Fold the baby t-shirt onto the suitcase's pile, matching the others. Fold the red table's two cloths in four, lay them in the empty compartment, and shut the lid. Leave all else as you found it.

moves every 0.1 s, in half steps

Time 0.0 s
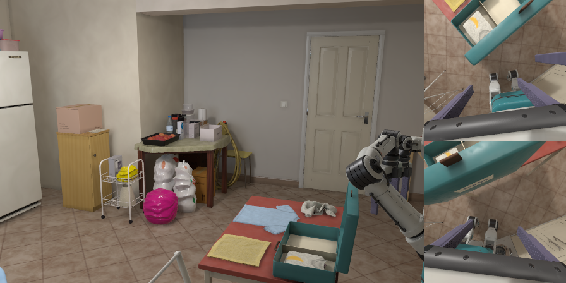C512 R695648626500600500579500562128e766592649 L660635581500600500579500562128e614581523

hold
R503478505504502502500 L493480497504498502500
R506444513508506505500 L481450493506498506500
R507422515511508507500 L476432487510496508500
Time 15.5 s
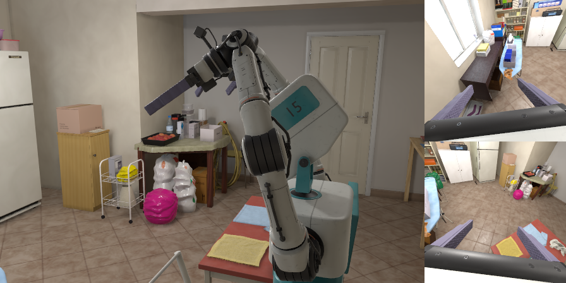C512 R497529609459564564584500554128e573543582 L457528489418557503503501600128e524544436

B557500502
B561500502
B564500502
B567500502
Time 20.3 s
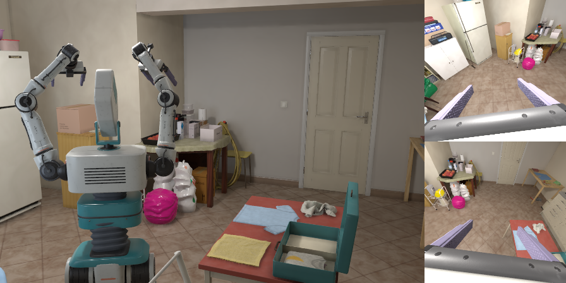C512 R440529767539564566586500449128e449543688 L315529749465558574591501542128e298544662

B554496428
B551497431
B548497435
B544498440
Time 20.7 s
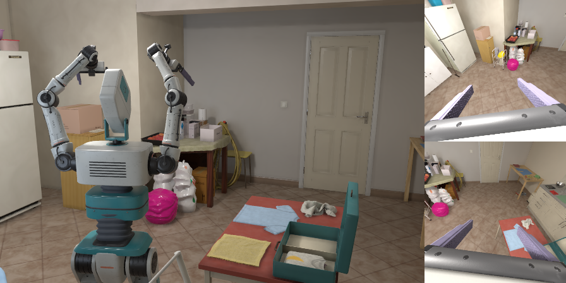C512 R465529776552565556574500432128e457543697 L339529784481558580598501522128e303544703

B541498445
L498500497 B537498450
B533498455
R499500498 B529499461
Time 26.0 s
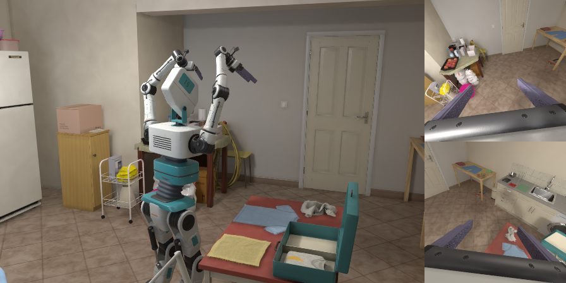C512 R565529843575564514519500402128e513543784 L468528924533557575591501459128e396544884

L502500499 B519498424
B519498422
B519499420
B520499419
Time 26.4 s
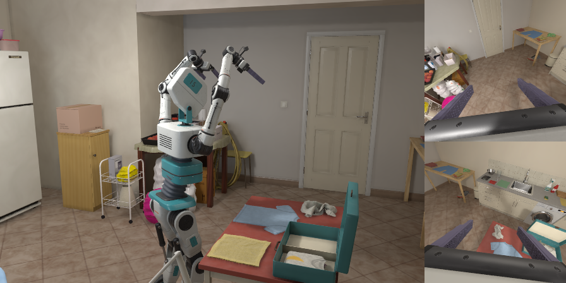C512 R578529813576564493491500400128e513543772 L507529918552557563577501436128e423544898

B520498418
B520498417
B520498417
B520499418
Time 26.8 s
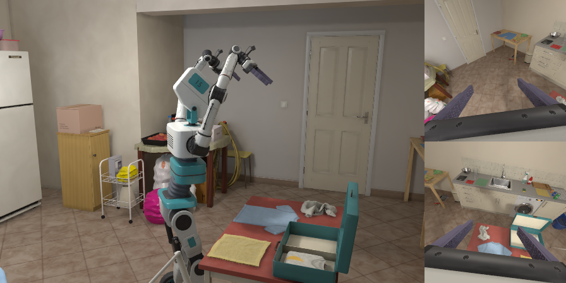C512 R583529783572564474466500406128e509543760 L541529902566557548558501419128e454544904

B520499420
B520499422
B519499424
B518499427
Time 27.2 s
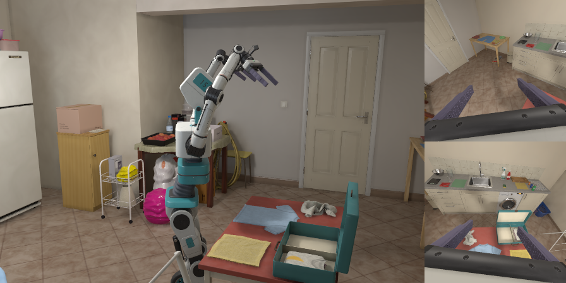C512 R580529755564565458445500417128e503543750 L568529880576558531537501407128e485544903

B517498431
B516499435
B515499440
B513499444
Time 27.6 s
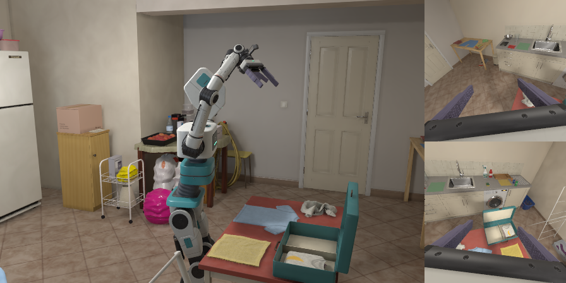C512 R573529732554564446430500429128e496543743 L586529858580557515518501402128e509544896

B512499449
B511500455
B510500462
R502500503 L500500504 B508500468
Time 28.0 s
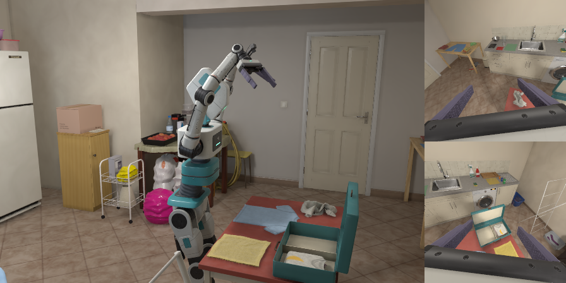C512 R566529718547564439421500439128e491543739 L595529841582557505505501400128e525544889

B506500474
B505500480
B503500487
R501500502 B501500494
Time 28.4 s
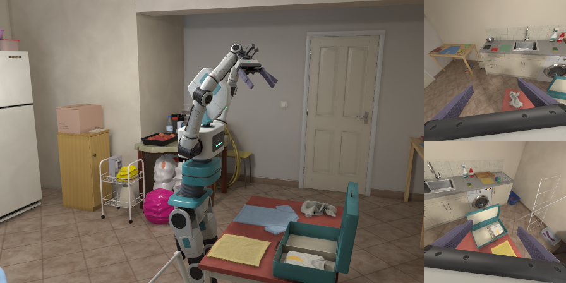C512 R562529713543564437418500443128e488543737 L598528834582557500500501400128e532544885

L499500503
hold
hold
hold
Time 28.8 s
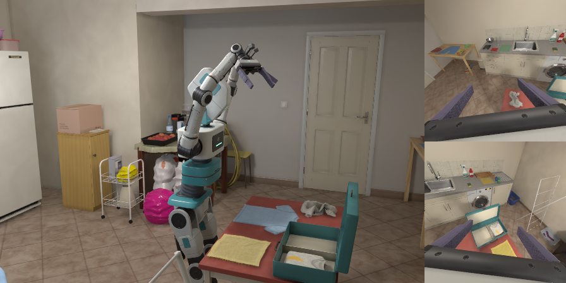C512 R562529714543564437418500443128e488543737 L598528835582557500500501400128e532544885

hold
hold
R497540490508500505500 L494538487502504511500
R494580478512498509500 L490576471502506522500
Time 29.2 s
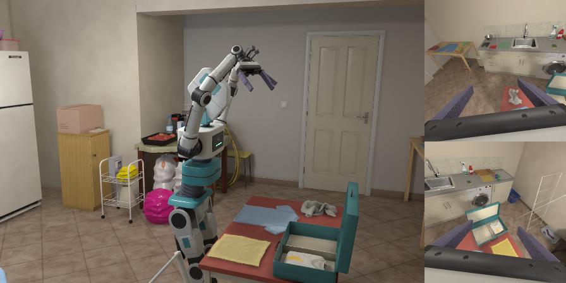C512 R562535712542567439418500443128e487543734 L597534833579562499498501400128e533545885

R496596470516498511500 L490590464501508525500
R495596473516498511500 L488588465501508525500e524512509
R494594478516498511500 L487588471502508527500e522510505
R491592477516498511500 L485588472502508527500e527512502
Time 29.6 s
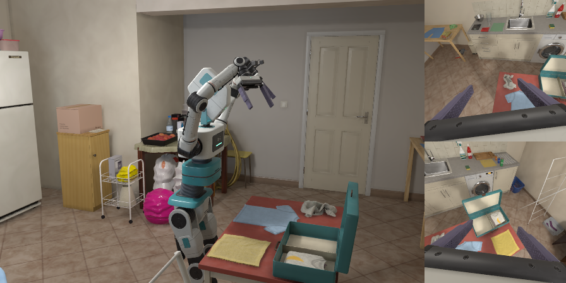C512 R560556706537577448419500442128e482548717 L594554826565576496492502400128e539548887

R492594475517498513500 L485586467501508525500
R493594474517498513500 L486586466501508525500
R493592476516498511500e489534451 L486586469502508527500
R494590478516498511500e486534454 L487586471502508527500
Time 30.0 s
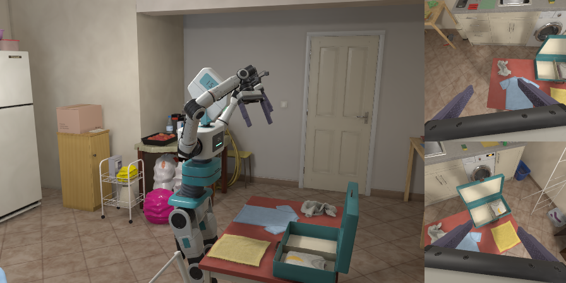C512 R559577701531586458419500441128e479556704 L591573818549587494486501401128e546551887

R491592477516498511500e491538454 L486586469501508525500
R494592475514498512500e495540456 L486584469503508524500
R507592473513498511500e500540462 L485578472503508520500
R517590471510500508500e506538468 L486572473502506515500
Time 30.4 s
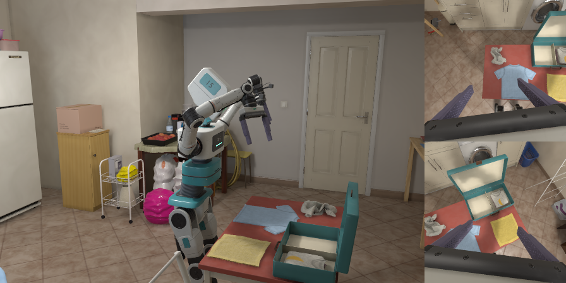C512 R559595696525591467420500440128e478565695 L588589812536593493480501402128e553555886

R522590470508502505500e508536471 L487568475503506512500
R522590470508502505500e508536474 L487566475503506512500
R521590469508502505500e512536477 L487568475503506512500
R522590468508502505500e514534480 L486568473503506512500
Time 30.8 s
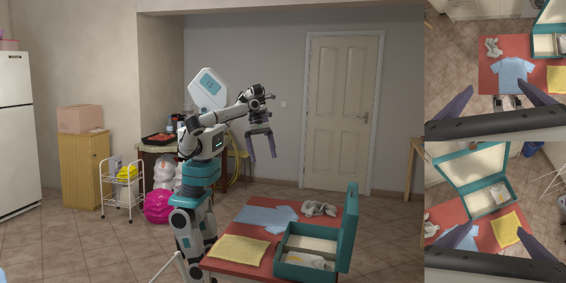C512 R564618688520594473419500441128e480573689 L585606806525597494476501403128e558559883

R522590468508502505500 L486568473503506512500
R522588470508502505500 L487568475503506512500e521514478
R522588470508502505500 L487566475503504512500e521514478
R522590470508500505500 L487566475503504512500e523518477
